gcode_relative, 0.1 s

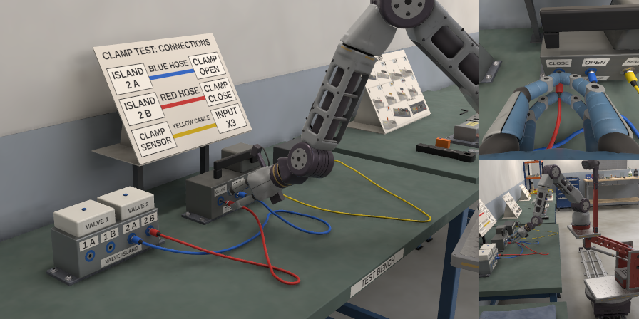R 883 208 71, 82 -14 -56, -17 -99 -1, 0, tips 18 -4 145, 18 5 146, -18 9 147, -18 -9 147. Base. Camera 185 1427 620, 47 -83 -31, -87 -49 1

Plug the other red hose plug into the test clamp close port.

G91 G1 X4.1 Y-1.1 Z-0.1
